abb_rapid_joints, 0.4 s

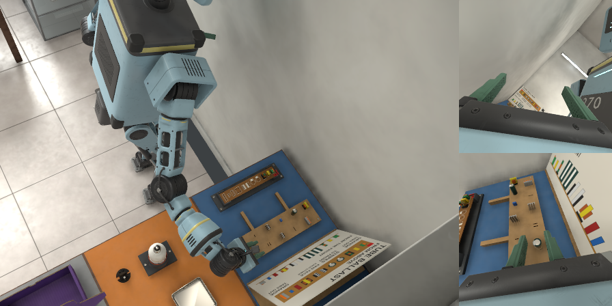R joints -16 38 71 62 -90 82 -85, 155 -752 865, 77 12 -63, 16 -99 1, 34. L joints -23 9 -6 127 -50 54 -73, 253 94 1030, 45 -75 49, -83 -14 54, 110. Torso joints 496. Base. Camera -294 -1039 2464, 28 38 -88, 92 -38 13
T_ROB_R: MoveAbsJ [-16.1,38.2,71.2,62.4,-90.0,82.1,-84.5], vmax, fine, tool0;
T_ROB_R: g_MoveTo 33.7;
T_ROB_L: MoveAbsJ [-22.6,9.0,-5.9,127.4,-50.3,54.3,-73.5], vmax, fine, tool0;
T_ROB_L: g_MoveTo 110.0;
Set_torso [495.7];
Set_base [0.0,0.0,0.0];

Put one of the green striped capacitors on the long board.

T_ROB_R: MoveAbsJ [-15.1,38.2,69.9,59.5,-90.1,81.2,-87.1], vmax, fine, tool0;
Set_base [-0.1,0.0,0.0];
